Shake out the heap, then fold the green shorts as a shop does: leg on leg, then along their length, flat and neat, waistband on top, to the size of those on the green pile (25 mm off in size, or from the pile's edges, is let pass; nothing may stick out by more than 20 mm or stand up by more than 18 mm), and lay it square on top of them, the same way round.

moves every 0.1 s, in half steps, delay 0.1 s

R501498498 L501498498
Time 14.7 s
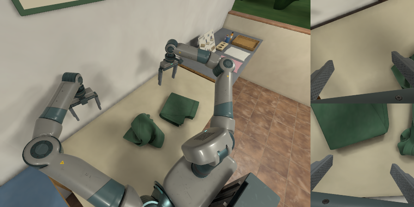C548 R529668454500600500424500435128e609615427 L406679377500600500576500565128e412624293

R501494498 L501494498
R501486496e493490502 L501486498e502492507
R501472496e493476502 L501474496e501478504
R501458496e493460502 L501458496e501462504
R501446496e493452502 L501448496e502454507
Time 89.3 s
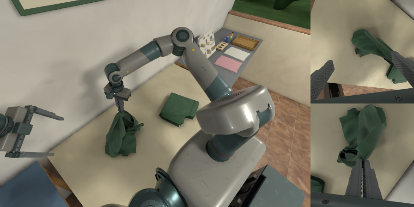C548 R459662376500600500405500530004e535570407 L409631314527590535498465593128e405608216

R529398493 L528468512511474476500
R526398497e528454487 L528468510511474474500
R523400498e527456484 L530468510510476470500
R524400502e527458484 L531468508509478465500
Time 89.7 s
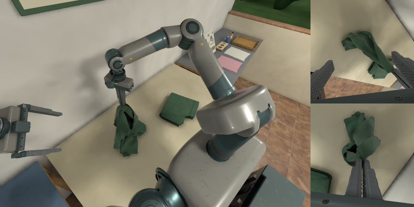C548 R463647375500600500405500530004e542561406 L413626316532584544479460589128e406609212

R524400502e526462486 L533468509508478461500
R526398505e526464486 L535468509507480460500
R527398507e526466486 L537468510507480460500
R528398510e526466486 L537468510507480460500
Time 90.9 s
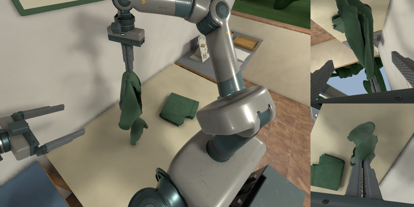C548 R477592380500600499405500530004e559542398 L431609322555541573424488564128e414614197

R522436512e500486484 L526478505507486475500
R514462508e497492489 L516486502504492485500
hold
hold
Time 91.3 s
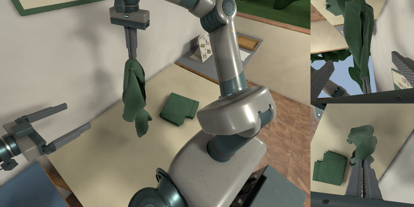C548 R480579382500600500405500530004e560538395 L436605323553529579417499556128e417615192

hold
hold
hold
hold
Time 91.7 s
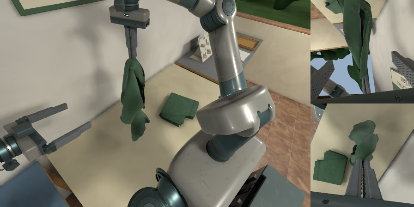C548 R480579383500600500405500530004e560538395 L436605323554528580417500556128e417615191

hold
hold
R504498499
hold
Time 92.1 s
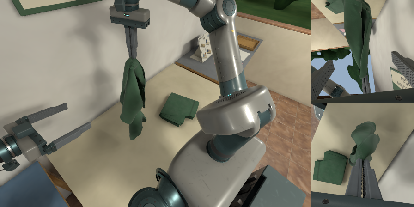C548 R480579382500600500405500530004e561538395 L436605323554528580417500556128e418615191

hold
hold
hold
hold
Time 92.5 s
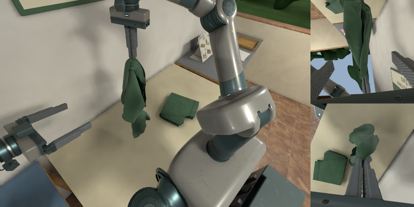C548 R480579382500600500405500530004e561538395 L436605323554528580417500556128e417615191

hold
hold
hold
hold
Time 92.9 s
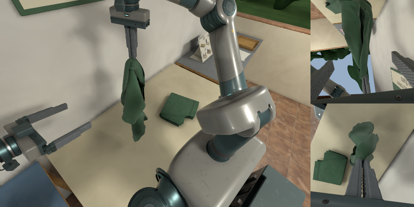C548 R480579382500600500405500530004e561538395 L436605323554528580417500556128e417615191

hold
hold
hold
hold
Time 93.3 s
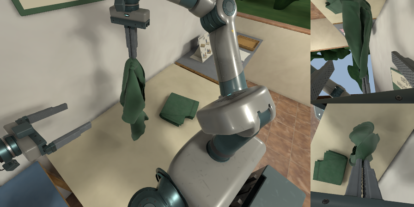C548 R480579382500600500405500530004e561538395 L436605323554528580417500556128e417615191

hold
hold
hold
hold
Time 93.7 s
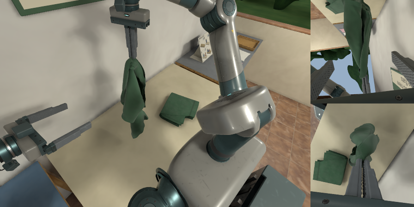C548 R480579382500600500405500530004e561538395 L436605323554528580417500556128e417615191

hold
hold
hold
hold
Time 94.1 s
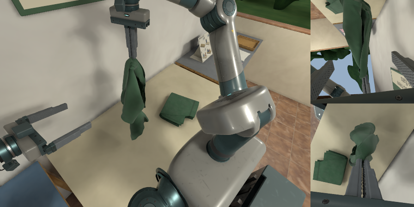C548 R480579382500600500405500530004e561538395 L436605323554528580417500556128e417615191

hold
hold
hold
hold
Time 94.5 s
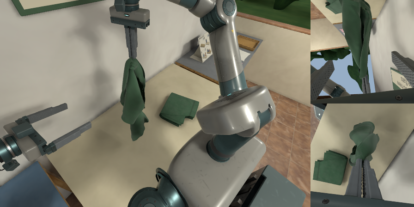C548 R480579382500600500405500530004e561538395 L436605323554528580417500556128e417615191

hold
hold
hold
hold
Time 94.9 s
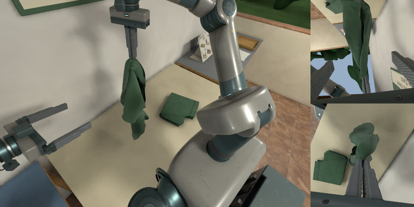C548 R480579382500600500405500530004e561538395 L436605323554528580417500556128e417615191

hold
hold
hold
hold
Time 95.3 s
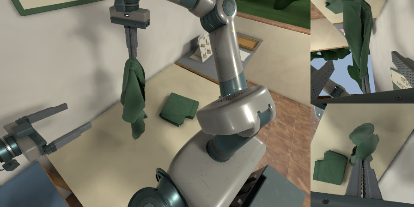C548 R480579382500600500405500530004e561538395 L436605323554528580417500556128e417615191

hold
hold
hold
hold
